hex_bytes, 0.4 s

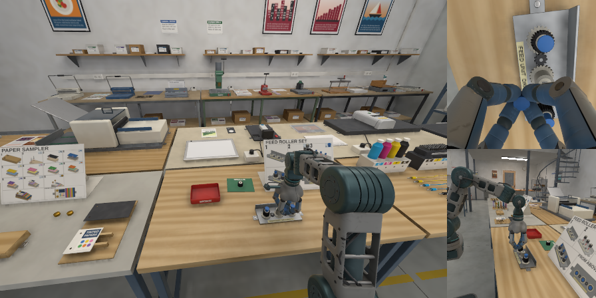R 275 613 535, 0 100 0, 70 0 71, 10, tips 0 -14 156, 15 0 156, 0 15 157, -14 0 156. Base. Camera 702, 0 49 87, 100 0 0

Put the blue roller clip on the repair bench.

6606B6A57800800800FFF800800800800800800800800800800800800800800800
